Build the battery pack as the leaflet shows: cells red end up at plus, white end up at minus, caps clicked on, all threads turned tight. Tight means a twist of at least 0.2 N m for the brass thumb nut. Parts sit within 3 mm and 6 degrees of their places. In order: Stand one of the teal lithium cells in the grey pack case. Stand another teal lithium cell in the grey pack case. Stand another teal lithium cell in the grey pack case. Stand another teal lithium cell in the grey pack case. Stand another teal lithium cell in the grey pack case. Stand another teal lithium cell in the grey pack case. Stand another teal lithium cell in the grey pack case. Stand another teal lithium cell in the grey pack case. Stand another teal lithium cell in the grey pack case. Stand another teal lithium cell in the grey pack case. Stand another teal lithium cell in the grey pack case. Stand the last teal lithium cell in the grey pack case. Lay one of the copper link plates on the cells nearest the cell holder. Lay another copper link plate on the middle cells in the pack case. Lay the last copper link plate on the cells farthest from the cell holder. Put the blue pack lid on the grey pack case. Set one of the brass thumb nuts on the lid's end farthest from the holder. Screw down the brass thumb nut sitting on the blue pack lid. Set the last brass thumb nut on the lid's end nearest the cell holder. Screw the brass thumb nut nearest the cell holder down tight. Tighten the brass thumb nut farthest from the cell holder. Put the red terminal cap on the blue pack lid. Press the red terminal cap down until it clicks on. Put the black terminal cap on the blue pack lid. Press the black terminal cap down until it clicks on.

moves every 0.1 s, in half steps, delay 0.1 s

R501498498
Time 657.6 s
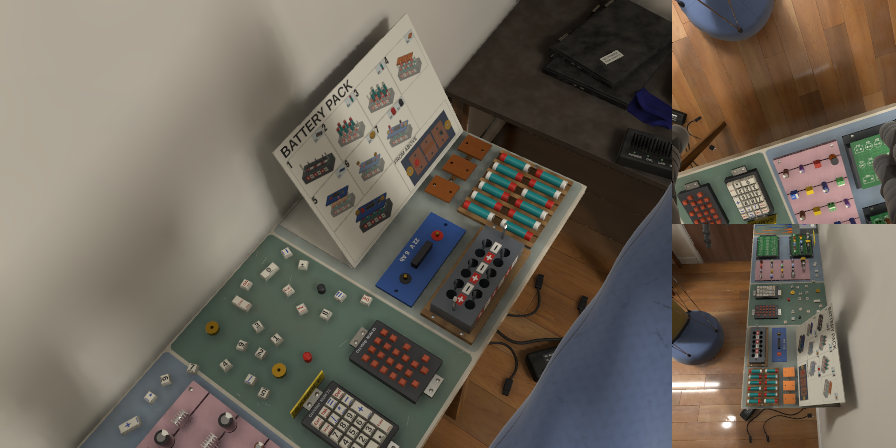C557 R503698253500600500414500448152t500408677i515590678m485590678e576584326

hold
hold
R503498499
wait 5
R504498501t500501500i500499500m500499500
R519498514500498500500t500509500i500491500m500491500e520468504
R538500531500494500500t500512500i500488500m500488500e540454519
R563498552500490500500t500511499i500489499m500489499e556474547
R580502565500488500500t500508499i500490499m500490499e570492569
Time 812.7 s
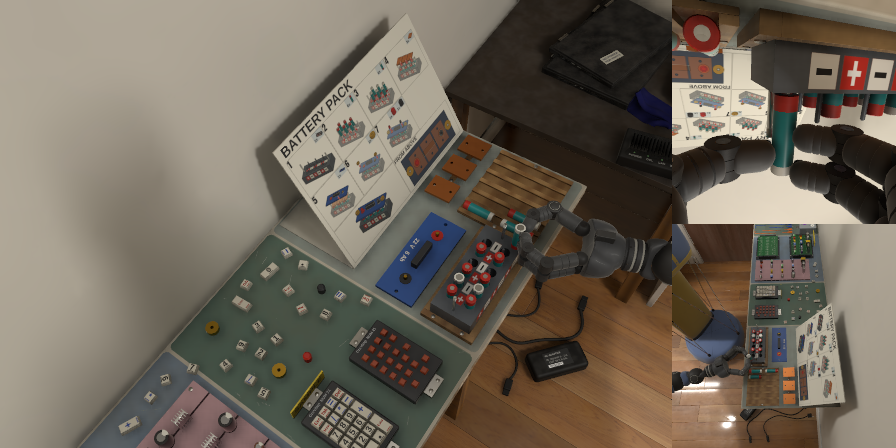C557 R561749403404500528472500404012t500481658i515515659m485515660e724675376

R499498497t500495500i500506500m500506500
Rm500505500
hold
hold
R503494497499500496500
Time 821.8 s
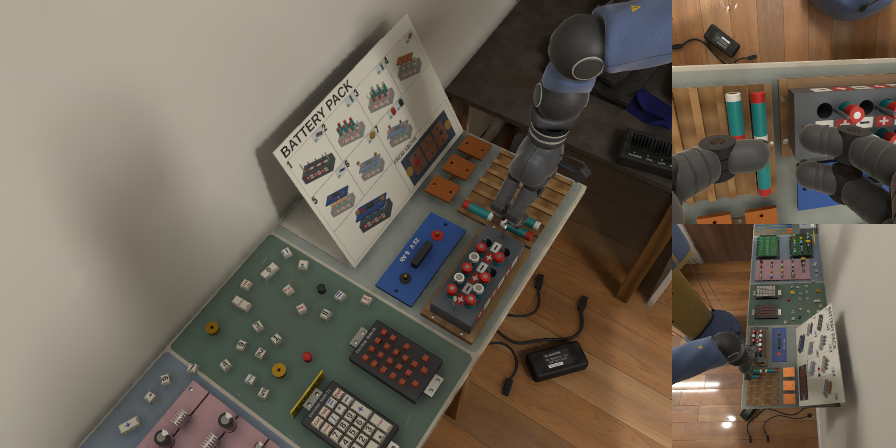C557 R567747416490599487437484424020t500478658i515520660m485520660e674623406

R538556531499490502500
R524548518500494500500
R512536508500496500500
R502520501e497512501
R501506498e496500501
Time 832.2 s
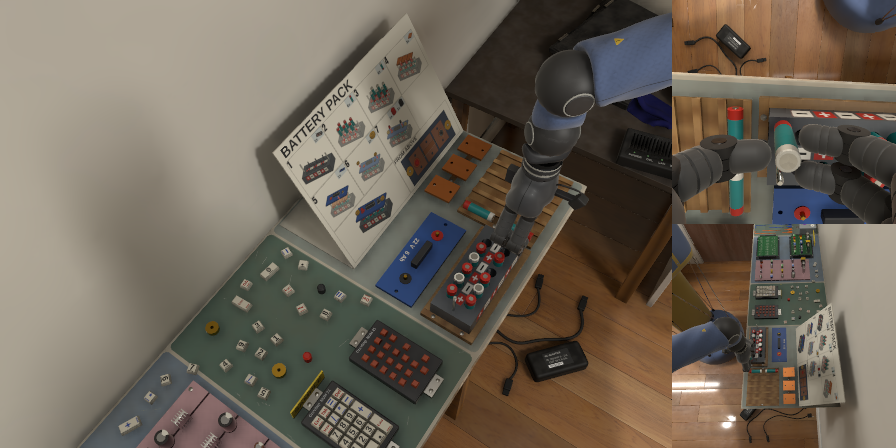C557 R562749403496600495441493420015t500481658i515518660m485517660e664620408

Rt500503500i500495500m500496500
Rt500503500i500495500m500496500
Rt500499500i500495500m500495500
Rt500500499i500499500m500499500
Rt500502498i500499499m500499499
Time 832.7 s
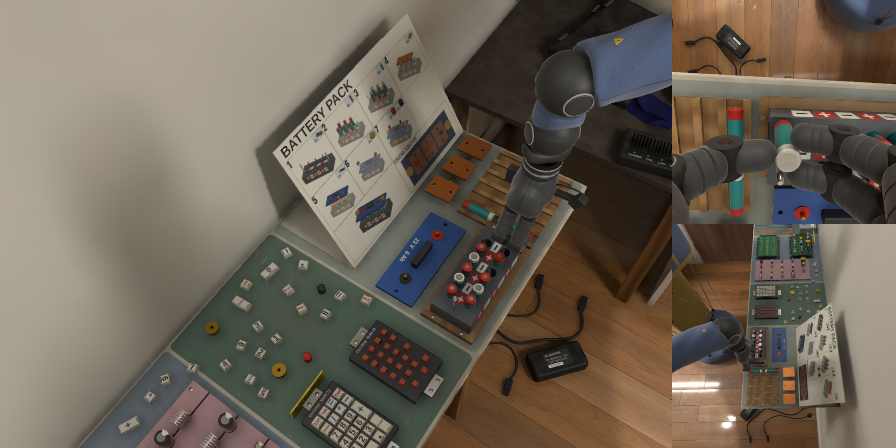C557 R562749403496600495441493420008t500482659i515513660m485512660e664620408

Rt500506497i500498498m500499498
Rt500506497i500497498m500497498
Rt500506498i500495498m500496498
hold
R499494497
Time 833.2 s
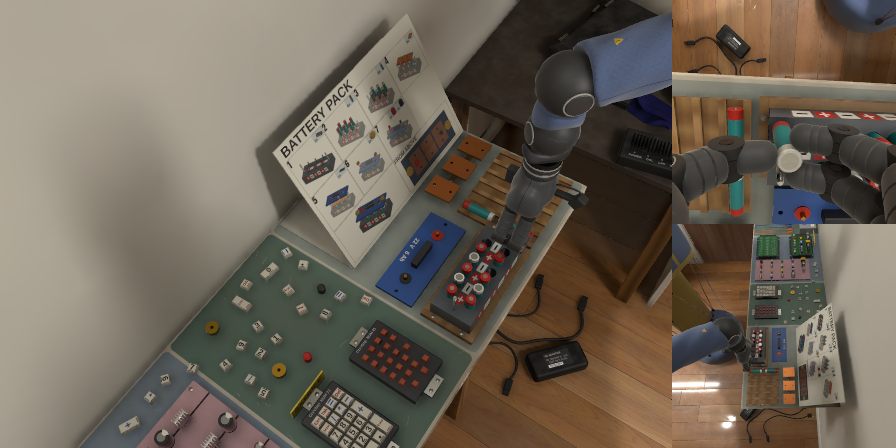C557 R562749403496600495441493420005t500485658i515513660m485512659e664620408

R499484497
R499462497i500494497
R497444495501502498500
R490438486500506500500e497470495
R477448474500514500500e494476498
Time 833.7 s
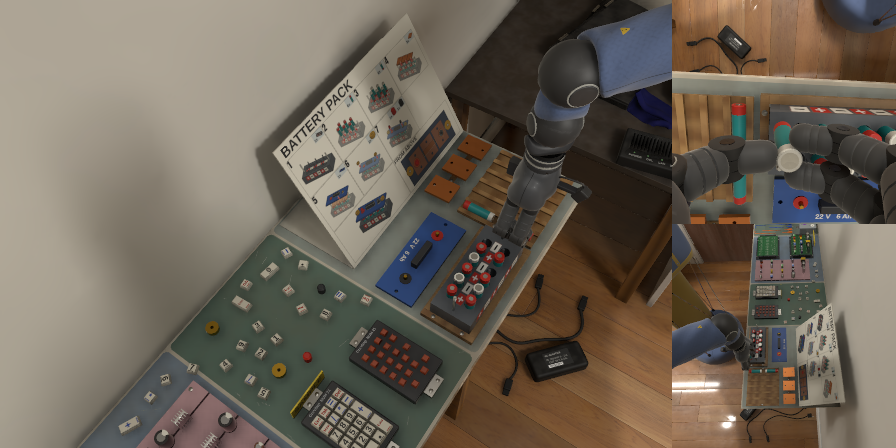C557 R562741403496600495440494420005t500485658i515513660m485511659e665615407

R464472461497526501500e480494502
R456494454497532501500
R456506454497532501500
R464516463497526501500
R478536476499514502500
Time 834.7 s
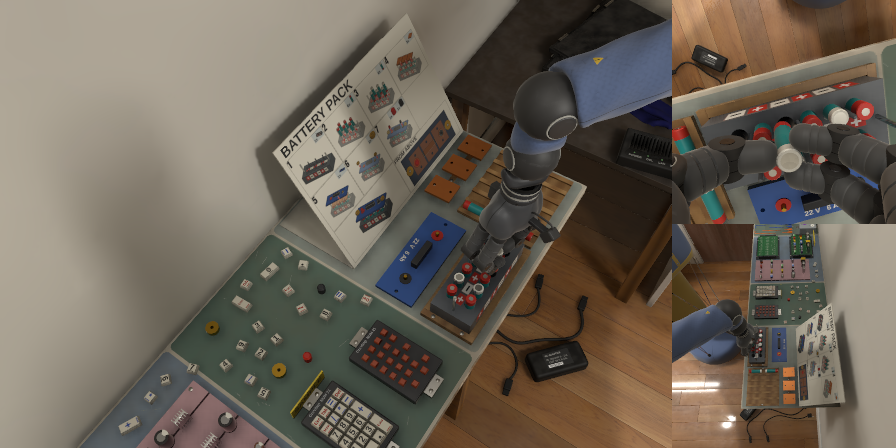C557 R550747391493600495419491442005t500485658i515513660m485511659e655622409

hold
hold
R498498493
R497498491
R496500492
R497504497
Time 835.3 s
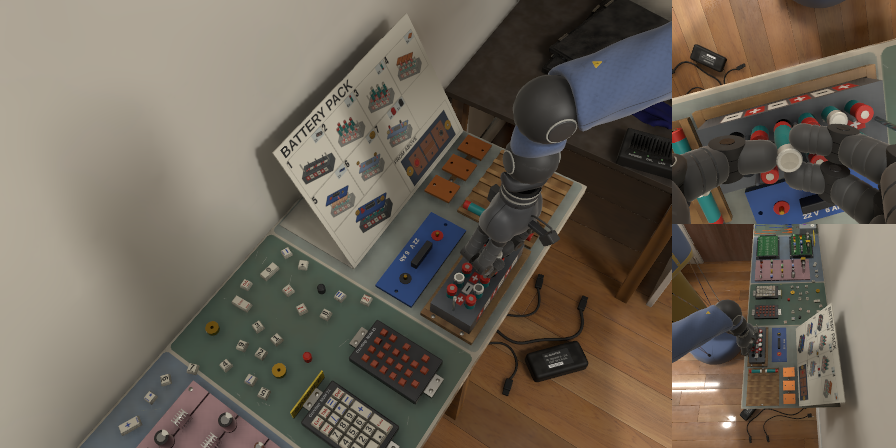C557 R550748390493600495419491442005t500485658i515513660m485511659e655623409

R499506497
R501506498
R501514498
R499520497
R499514497
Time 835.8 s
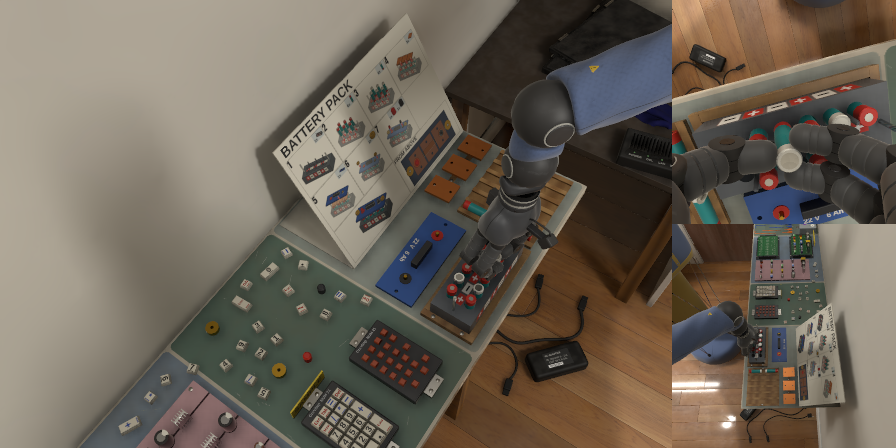C557 R550752390493600495419491442005t500485658i515513660m485511659e654626410

hold
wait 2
R499498497t500502499i500497498m500499500
Rt500500499i500499500m500499500
Rt500498500i500501500m500502500
Rt500497500i500503500m500503500
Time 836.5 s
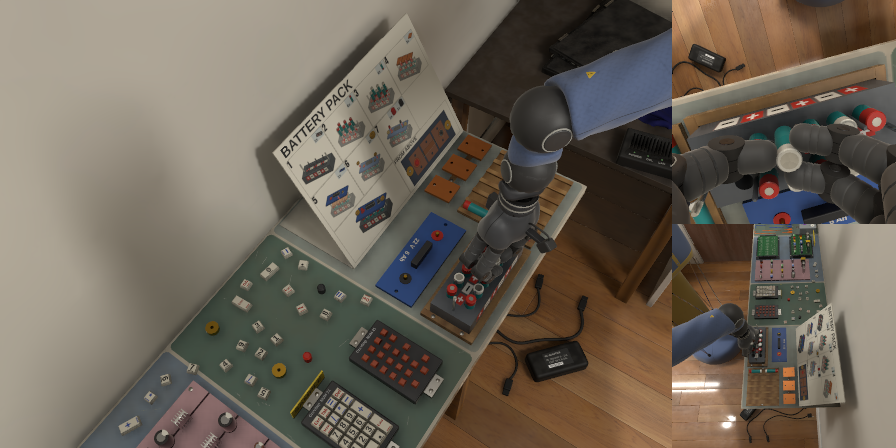C557 R550753390493600495419491442007t500484658i515513660m485512659e654626410

Rt500496500i500504500m500505500
Rt500495500i500506500m500507500
Rt500497500
hold
Rm500502501
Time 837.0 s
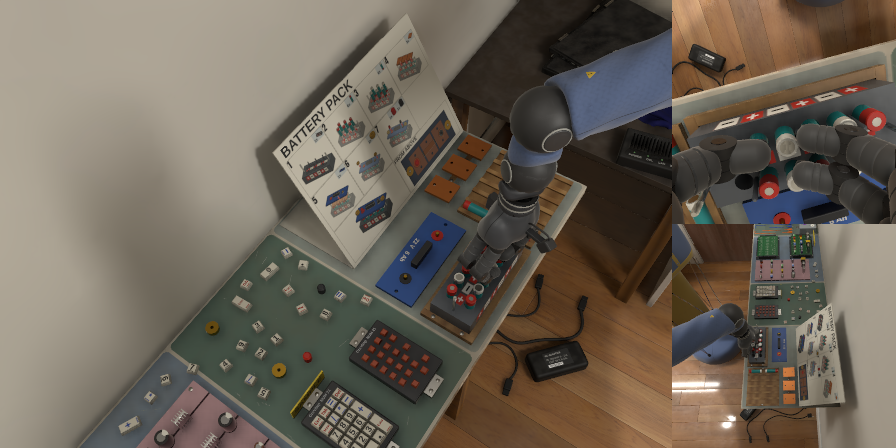C557 R550753390493600495419491442018t500478658i515519660m485518659e654626410

hold
R499482497
R498458499
R499448516500496500500e514466496
R501456542499490502500e518472495
R500474573497482503500e516488497
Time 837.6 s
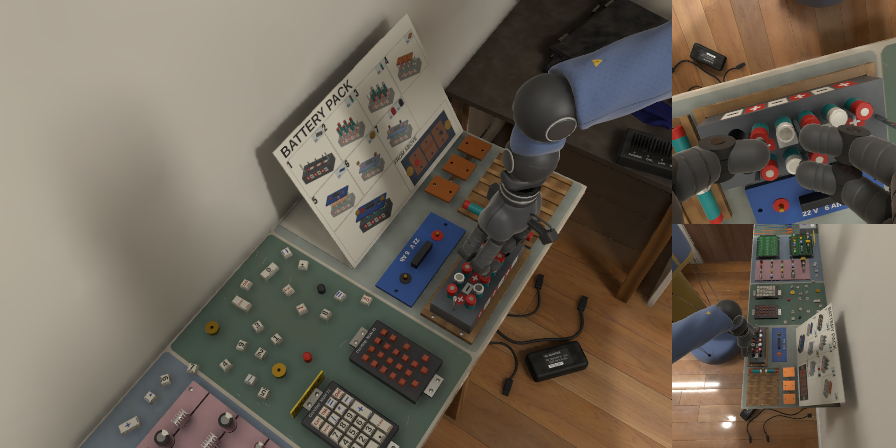C557 R550745393492600495421491440020t500478658i515520660m485520660e657621409

R499488601494478504500e513492498
R500508611496476505500
R500524611496474505500
R499542594497478503500
R499558569499484502500
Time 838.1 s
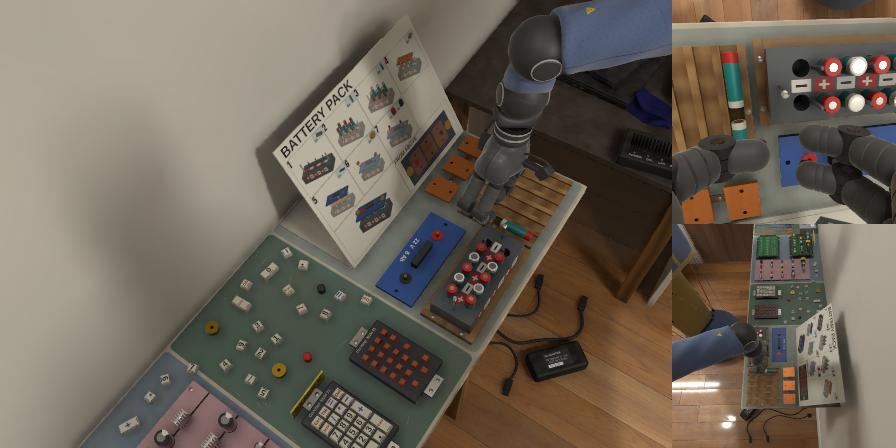C557 R549747421490599487436484425020t500478658i515520660m485520660e655623409

R499558542501490503500e475532505
R500548521
R500528506504498501500
R499512497
R499500497
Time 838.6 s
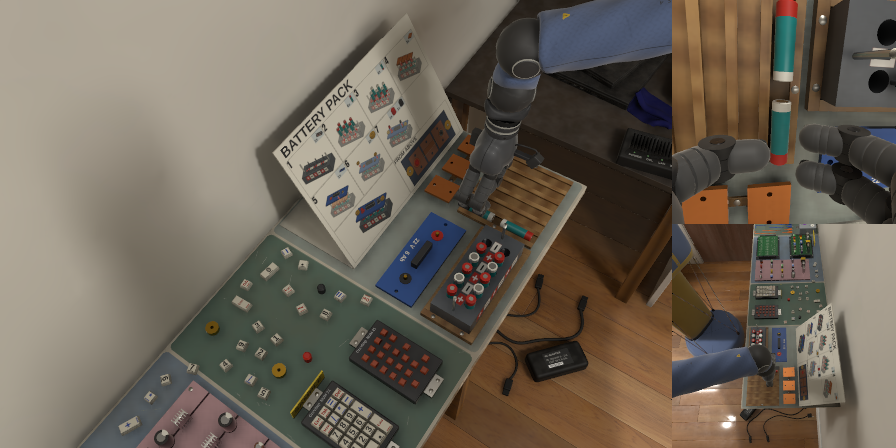C557 R549760430490598486442482421020t500478658i515520660m485520660e652628410

hold
hold
R497518497
R497536495
R499538496
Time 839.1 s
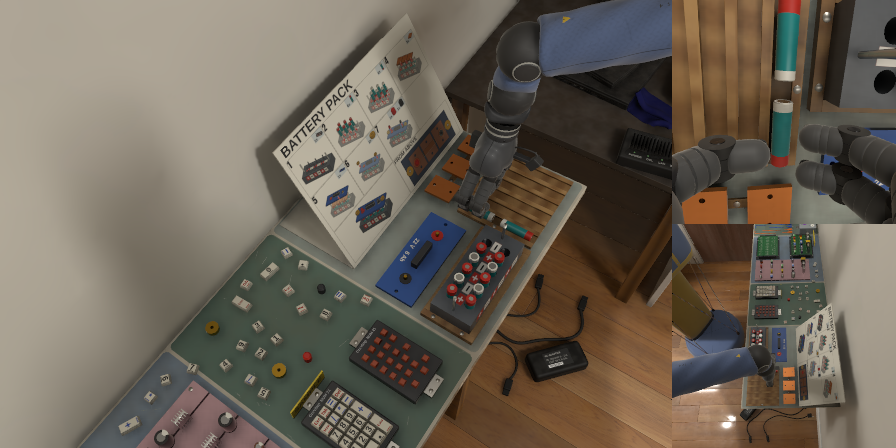C557 R549762430490599486442483421020t500478658i515520660m485520660e651629410

R499528497
R499514497
hold
hold
Rt500505501i500495500m500496500
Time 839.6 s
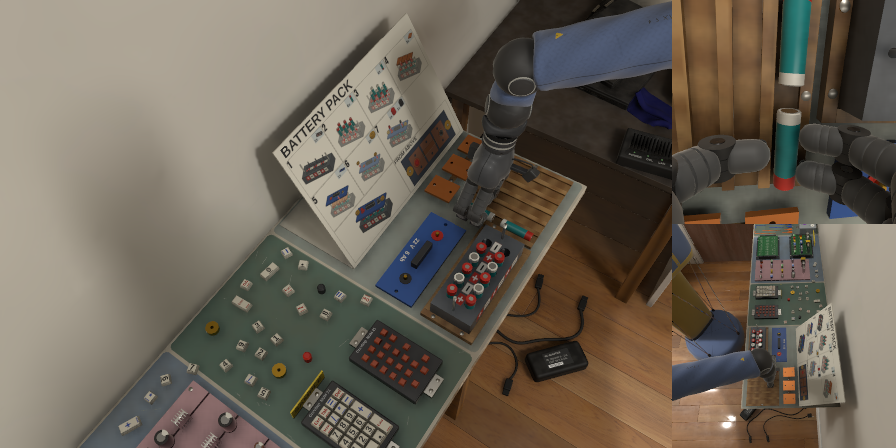C557 R549768429490599486442483421020t500478658i515520660m485520660e650634410

R499498497m500495500
Rt500505500i500495500m500495500
Rt500504500i500495500m500495500
Rt500499499i500499499m500499499
Rt500502498i500498498m500498498
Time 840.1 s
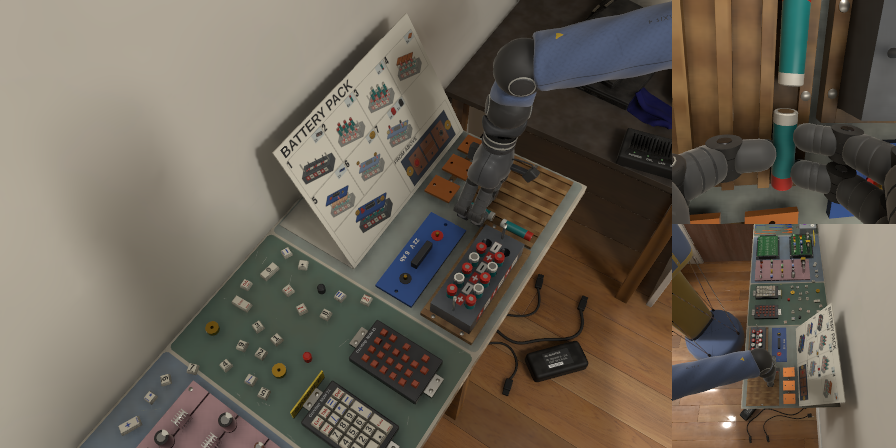C557 R549768429490599486442483421011t500482660i515516661m485516661e650634410

Rt500504496i500496497m500496497
Rt500506497
Rt500506497i500495498m500496498
hold
R499496497
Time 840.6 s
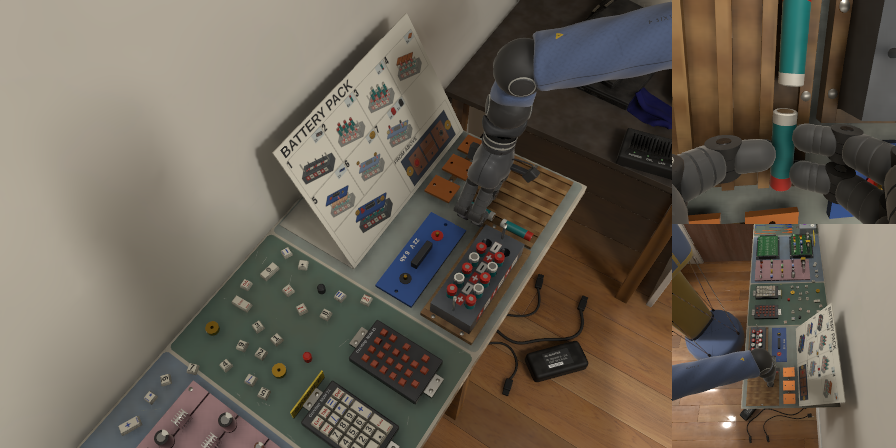C557 R549769429490599486442483421011t500482659i515515660m485515660e650634410

R499492497
R499486496
R501464496498500499500
R503444497494504500500e505476497
R510442495482514498500e508480501
R522454490468524496500
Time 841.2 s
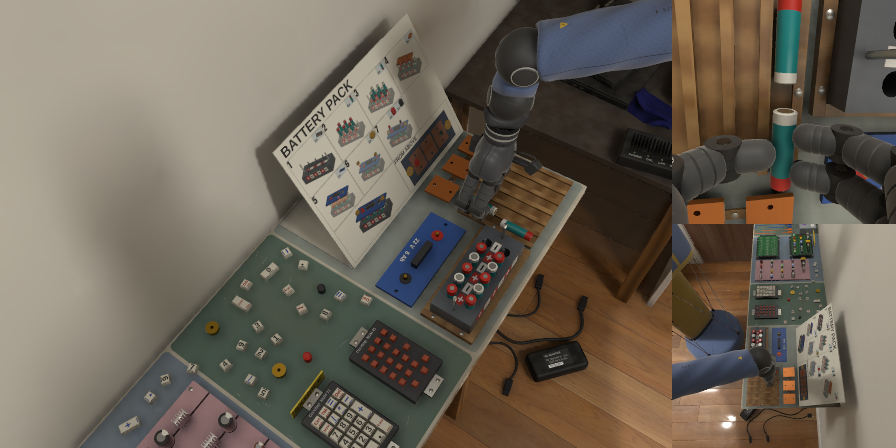C557 R549762429489598484441481422011t500482659i515515660m485515660e652630410

R532464491453534495500
R540476488445540495500
R540478486441542494500
R537478482439542493500e498534499
R532482479439544495500e500530500
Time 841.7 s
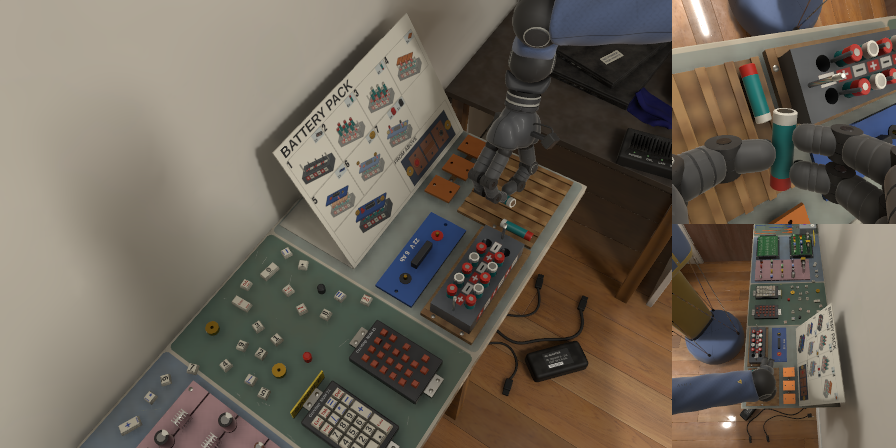C557 R559752425481582445418457464011t500482659i515515660m485515660e657636410

R527482475439544495500e506536500
R524486470439544495500e520552496
R518496464439544493500e539576489
R510500463440542496500e557586480
R505504459442542496500e581596471
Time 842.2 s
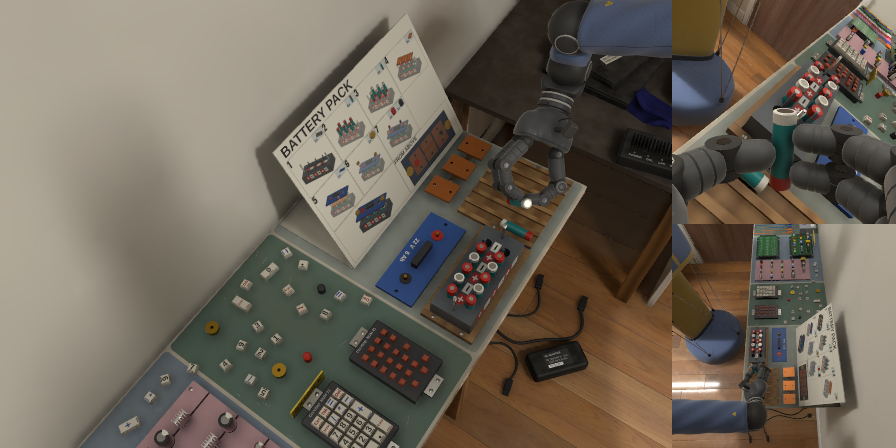C557 R564747418457545422412459525011t500482659i515515660m485515660e669652407

R500502460451536497500e587594463
R498502466461530498500e580588460
R497504470465526497500e573584456
R496504472467526498500e573586450
R496502473469524498500e568582444
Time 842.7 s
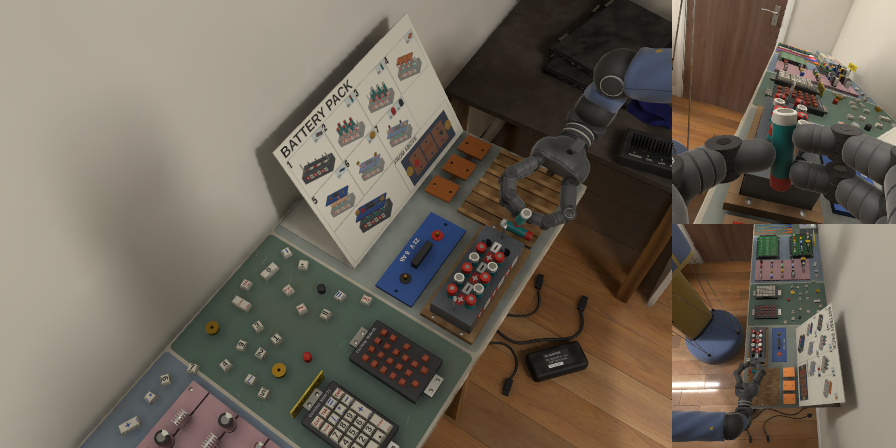C557 R564748409436516425424481562011t500482659i515515660m485515660e692674395

R498502474469524498500e567578442
R497506476473522500500e559574441
R495510477479518500500e541566450
R495510484485514500500e524550464
R495506490
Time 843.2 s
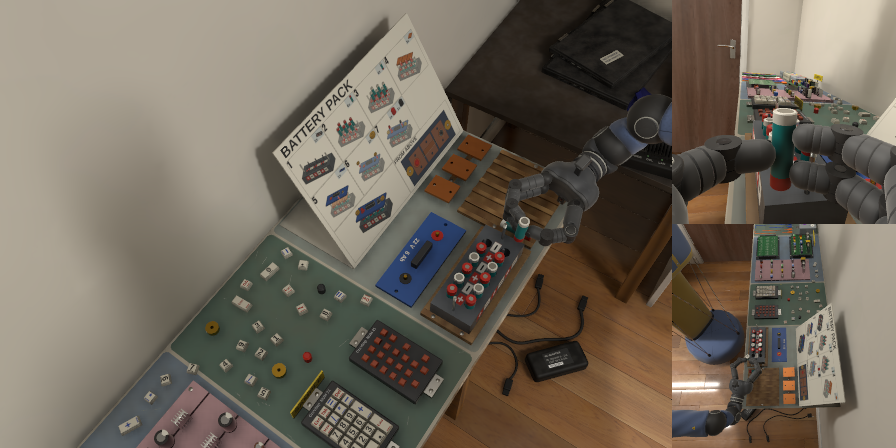C557 R563749404423502436436498577011t500482659i515515660m485515660e705691383

hold
hold
hold
R499504496
R497510495
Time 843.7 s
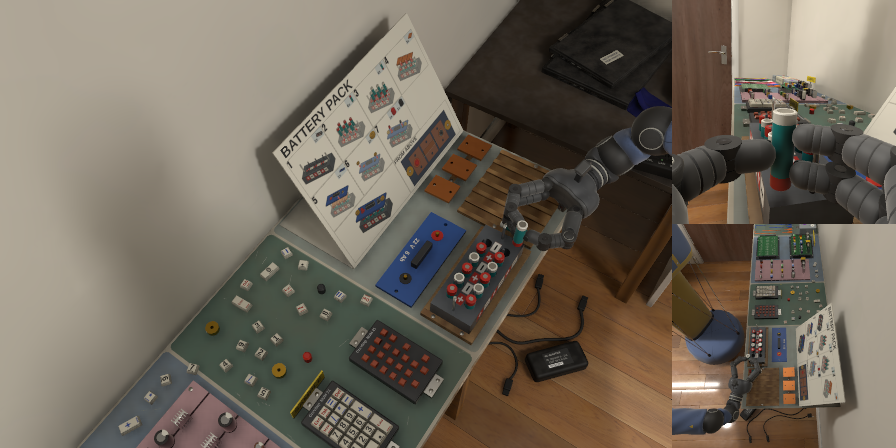C557 R562750404422500438438500578011t500482659i515515660m485515660e706692381

R497508495
R497504497
R499502497
hold
hold
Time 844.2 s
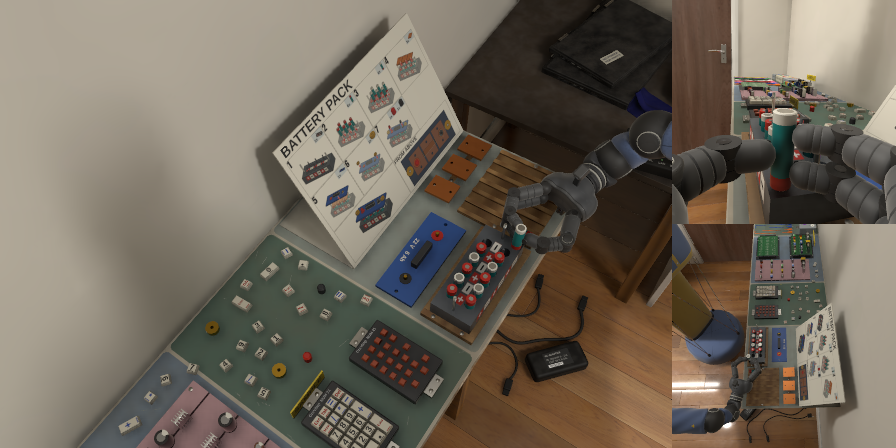C557 R562752404422500438438500578011t500482659i515515660m485515660e705693382

hold
Rt500503498i500497499m500498500
Rt500501500i500499500m500499500
Rt500498500i500502500m500502500
Rt500497500i500503500m500503500
Rt500495500i500505500m500505500
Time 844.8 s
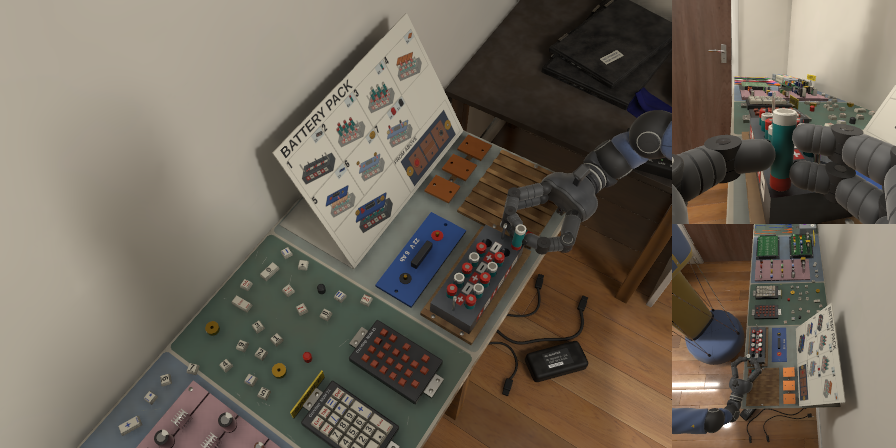C557 R562752404422500438438500578014t500481659i515517660m485517660e705693382

Rt500495500i500505500m500505500
Rt500497500i500504500
hold
hold
hold
R500494500504496499500
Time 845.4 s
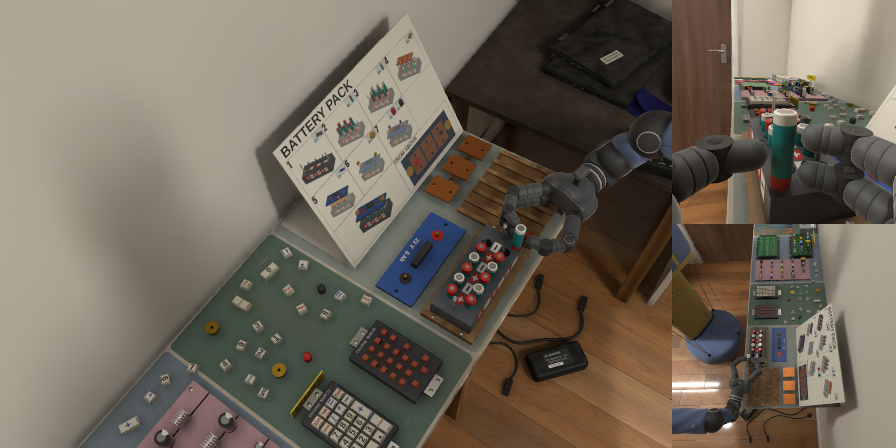C557 R562752404422500438438500578023t500476659i515522660m485522660e705693382

R504490506511490499500
R505488510519484500500
R503488511527480500500e447432554
R499486510534476500500e433428558
R497484510535472501500e418424560
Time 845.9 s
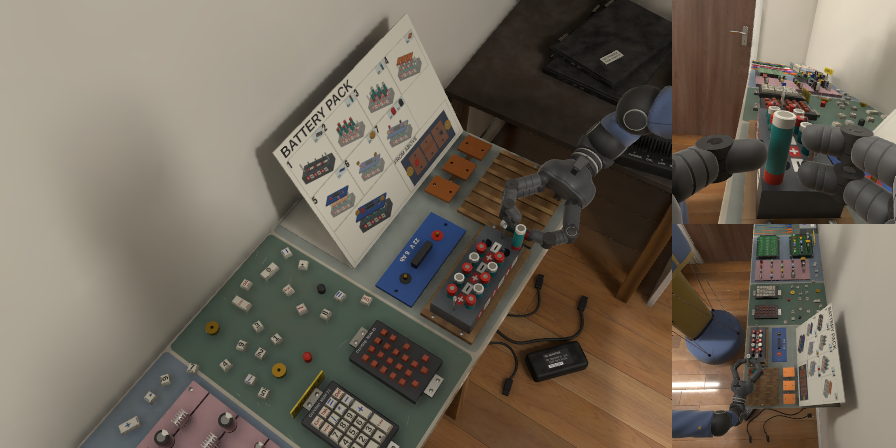C557 R563751406432513428427485567023t500476659i515522660m485522660e695679393

R496482507540468500500e409416561
R494482506544464499500e406414552
R492480504548462501500e411408549
R491478501551460499500e420400541
R492478498552458500500e431396532
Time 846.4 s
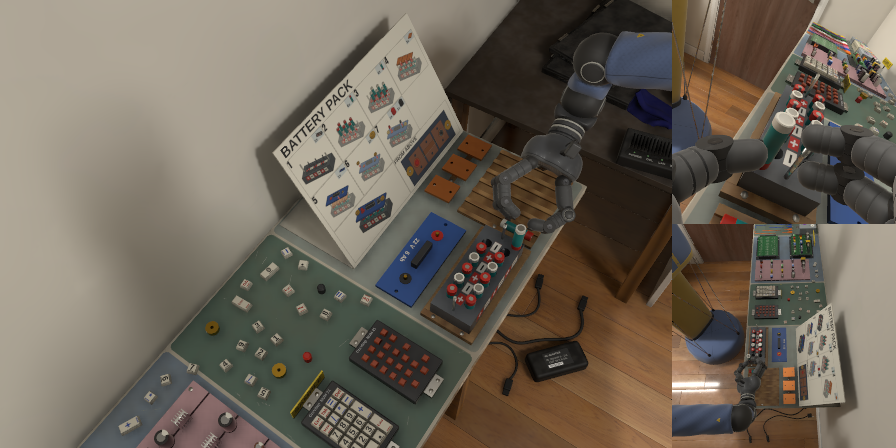C557 R563747408455543422412463530023t500476659i515522660m485522660e676657404

R492480493555456499500
R492480491559454500500
R492482485559454500500
R495486484559454500500
R495492482561454501500
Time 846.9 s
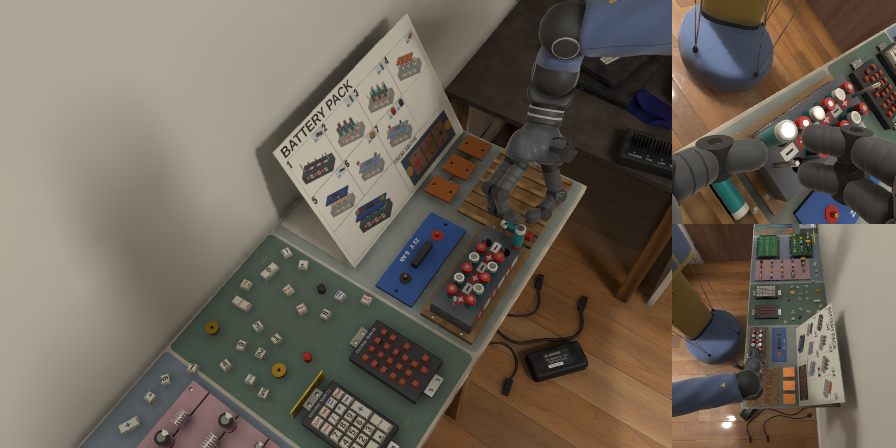C557 R562745406484580443413461470023t500476659i515522660m485522660e667633408

R495496482558456502500e484434499
R499498483556456501500
R501502484554460501500
R500506485546468502500
R502510488533476502500e500504500
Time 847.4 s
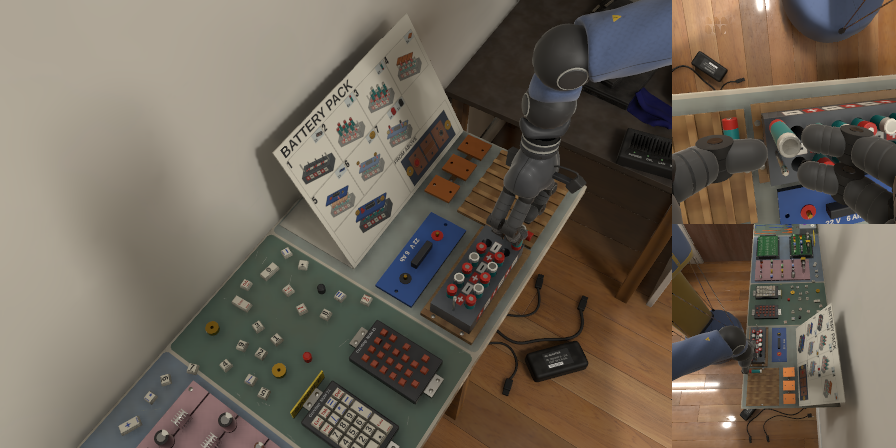C557 R562746404496599486435487425023t500476659i515522660m485522660e665619407

R501514492519484500500e501516503
R499514496509492499500
R497508495504498499500
hold
hold
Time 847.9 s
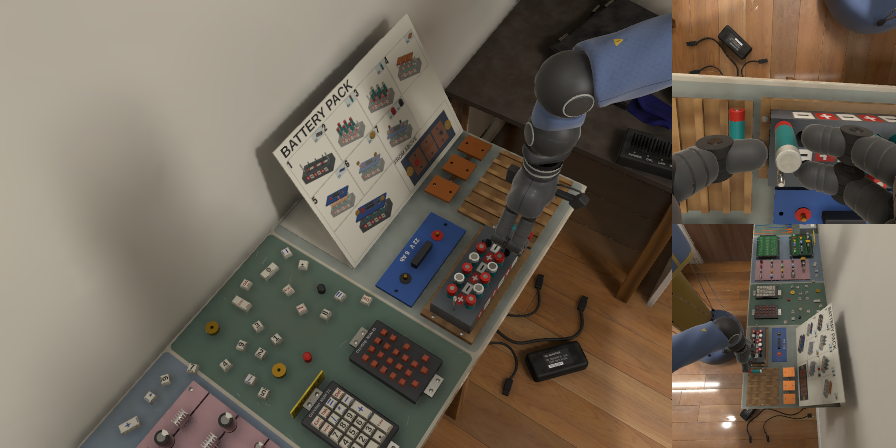C557 R562749403497600495441494419023t500476659i515522660m485522660e664621408

R501496498
hold
Rt500505500i500497500m500498500
Rt500507500i500495500m500495500
Ri500495500
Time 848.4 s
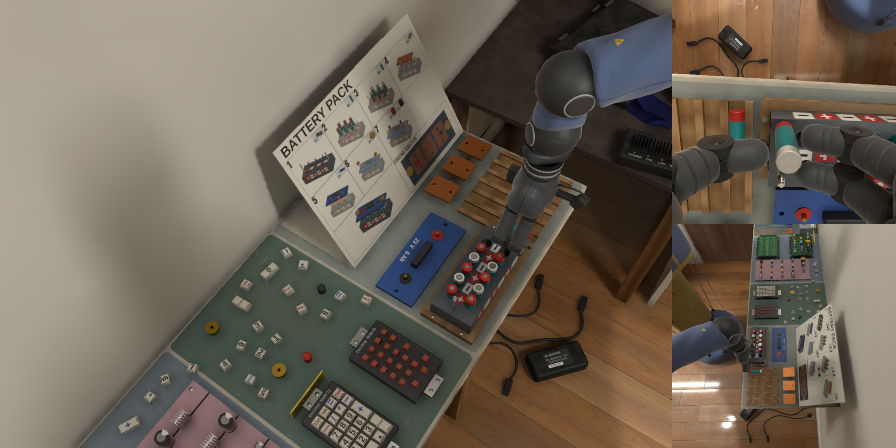C557 R563749403497600495441494420017t500480659i515520660m485520660e664621408

Rt500504500i500495500m500495500
Rt500503500i500495500m500495500
Rt500503500i500495500m500495500
Rt500498500i500495500m500499500
Ri500495500m500501500
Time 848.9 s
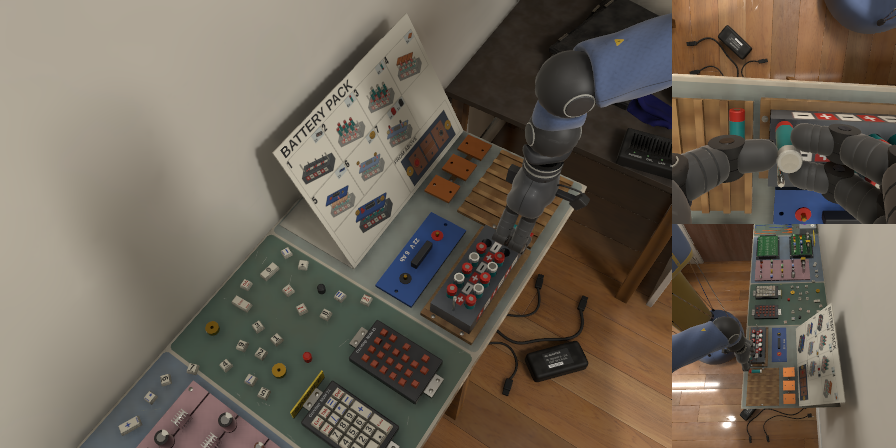C557 R563749403497600495441494420008t500484659i515513661m485514660e664621408

R499498497t500498499i500494499
Rt500501499i500499499m500499500
Rt500504498i500499498m500497499
Rt500507497i500498498m500495498
Rt500505498
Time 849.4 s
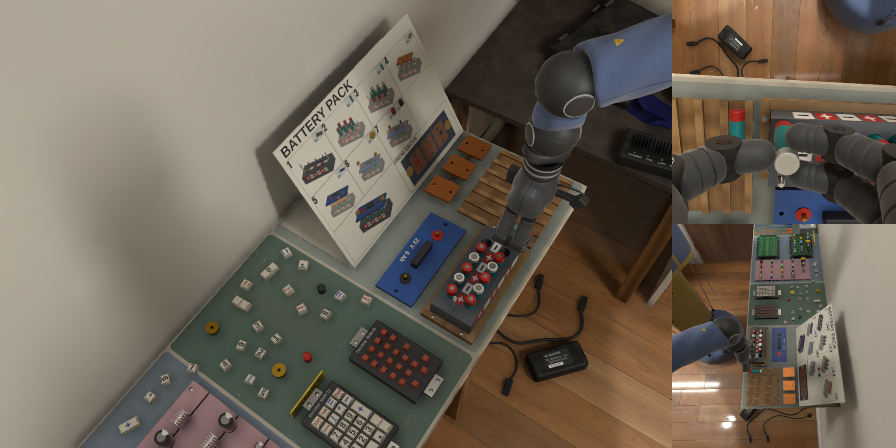C557 R562749403497600495441494420006t500483658i515510659m485514660e664621408

R499496497
R499492497
R499476497
R499454497
R492440493
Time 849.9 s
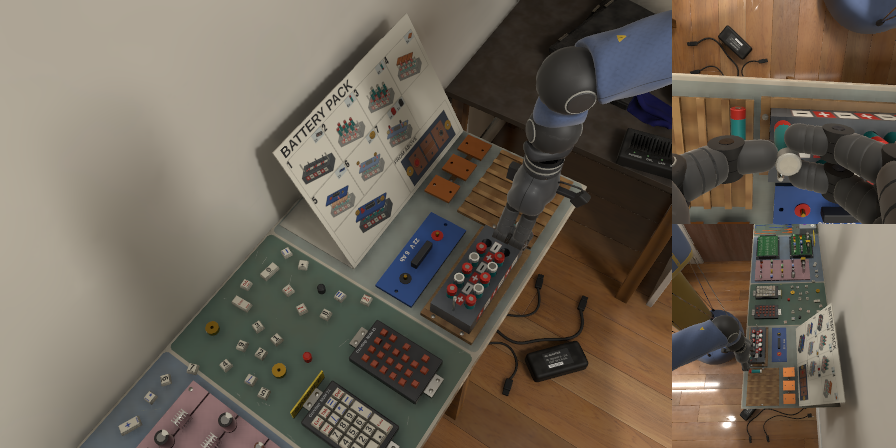C557 R562746403497600495441494420006t500484658i515510659m485514660e665620408

R482438490498500499500
R467458492497500501500e481480500
R453482497497500501500t500504498i500497499m500494497e463494505
R450500511497500501500t500505498e462504507
R460512527
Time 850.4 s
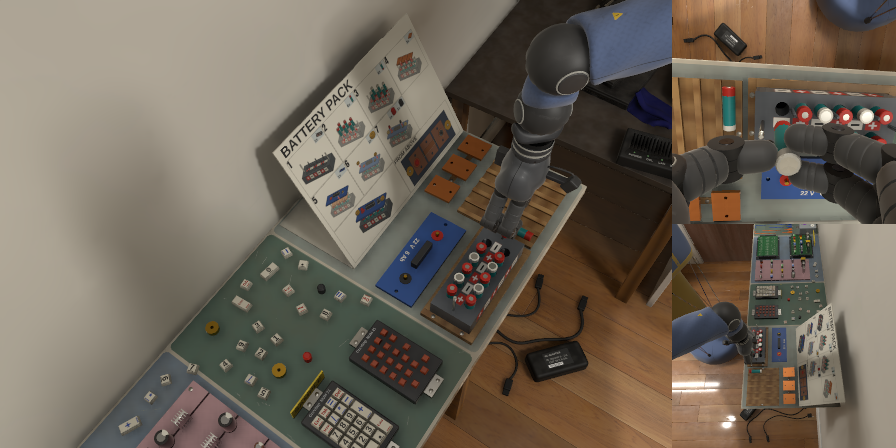C557 R554736402496600494441492420005t500484658i515509659m485514660e660613407

R476530524499500502500t500503499i500499500m500495498
R491546510t500504498
R498544499i500498499m500494497
R499532497
R499518497
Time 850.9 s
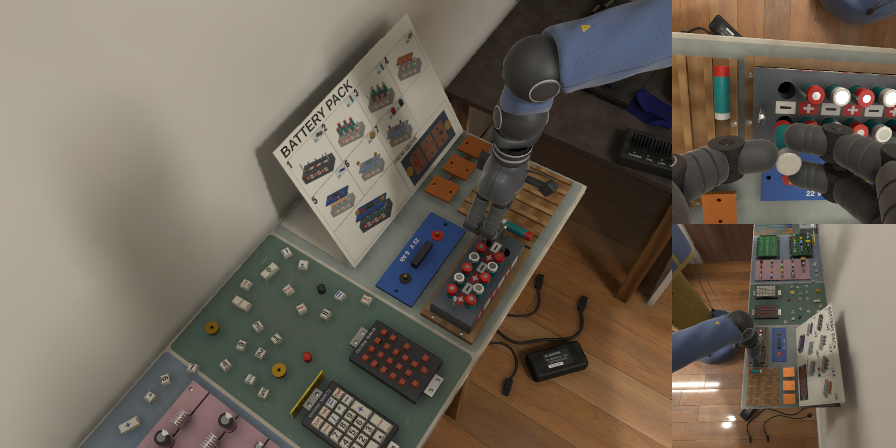C557 R550747407495600493441491420005t500484658i515509659m485514660e654621409

Rt500503498i500499499m500495497
hold
hold
R496504494504500499500
R492510491508500501500
R494510492
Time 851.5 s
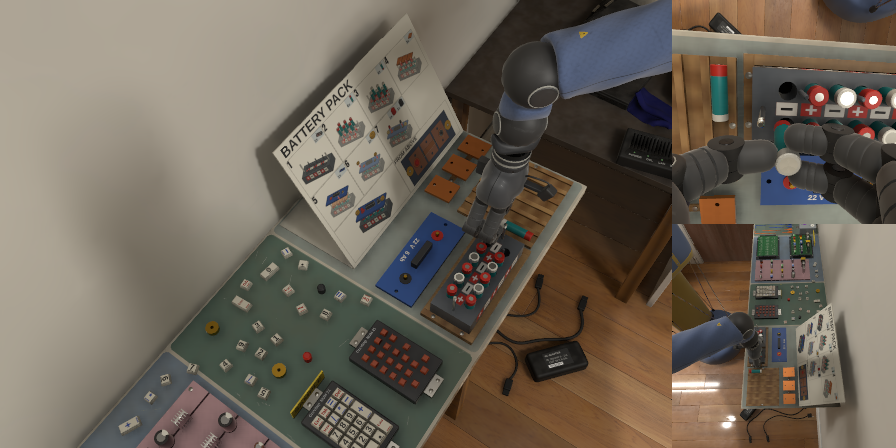C557 R549749406495600495441493420005t500484658i515509659m485514660e653622409

R499504496
R501504498
R499508497
R499518497e491510501
R499526497
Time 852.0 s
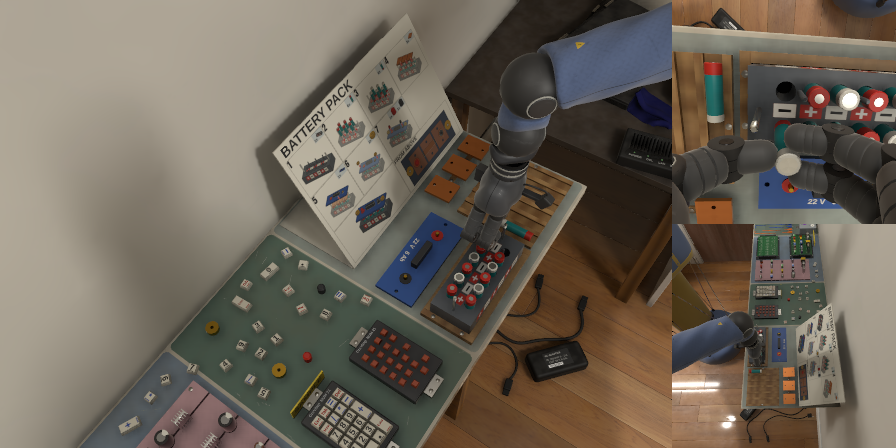C557 R549752406494600496441494420005t500484658i515509659m485514660e652623410

R499518497502500501500
hold
hold
hold
hold
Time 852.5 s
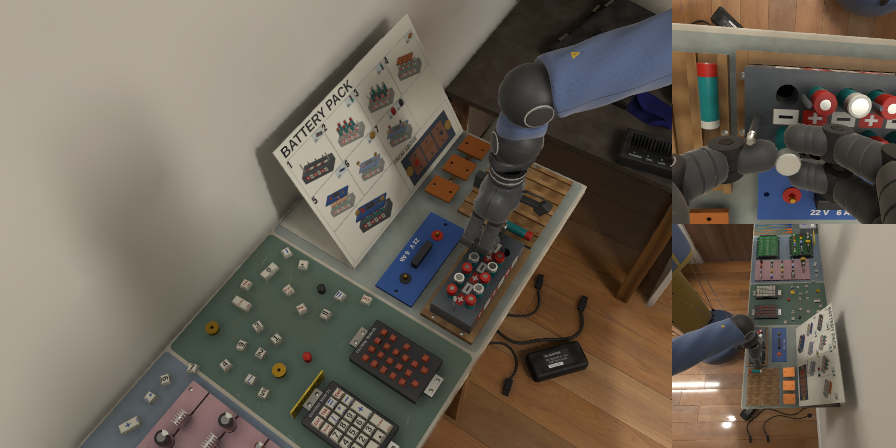C557 R549755406494600497441494419005t500484658i515509659m485514660e652625410

Rt500502499m500497498
Rt500500501i500499500m500499500
Rt500498500i500502500m500502500
Rt500497500i500503500m500503500
Rt500496499i500505500m500504499
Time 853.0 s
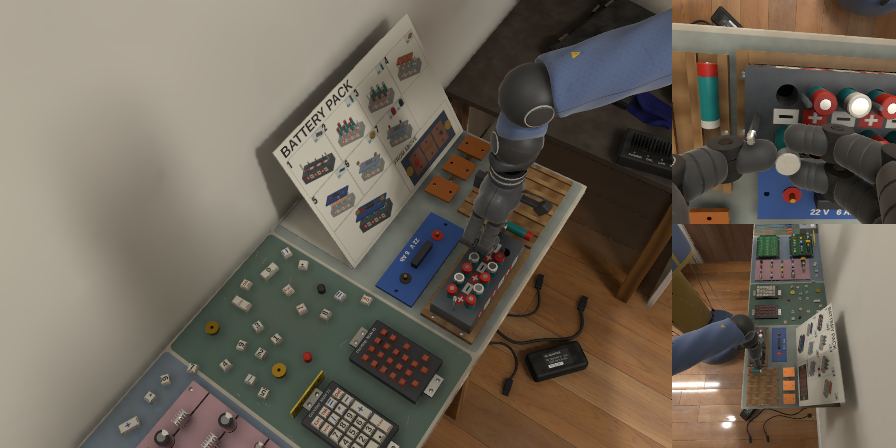C557 R549755406494600497441494419008t500482659i515510659m485515661e652625410

Rt500495500i500510501m500505500
Rt500497500
Rt500499500m500502500
Ri500502500
hold
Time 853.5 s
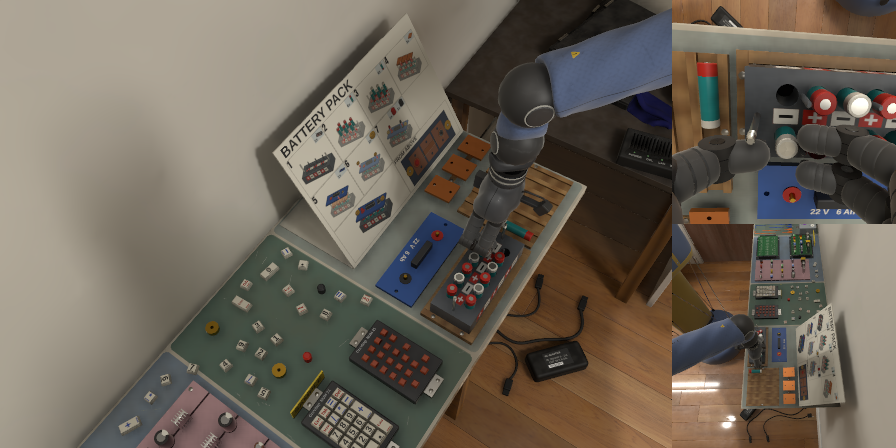C557 R549755406494600497441494419020t500478658i515520660m485520660e652625410

R499484497
R501460498
R515448500
R539452504501500498500
R568466511501500496500e558474489
